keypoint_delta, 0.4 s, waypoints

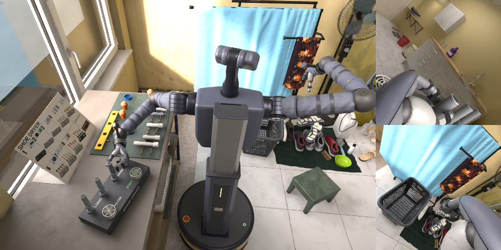R 670 852 1206, 0 100 0, 11 0 99, 96, tips 15 -12 123, 21 106 124, 4 106 125, -13 107 122, -28 104 102. L -368 956 711, -45 0 -89, -89 1 45, 19, tips 24 -29 125, 19 -63 125, 7 -63 125, -10 -43 56, -22 -42 51. Base. Camera 1113, -1 70 72, 100 1 0

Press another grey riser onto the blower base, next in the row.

R500500500 L508495517485501508513502493t494509500i502492500m500493500r500501505l500501503 B500500500
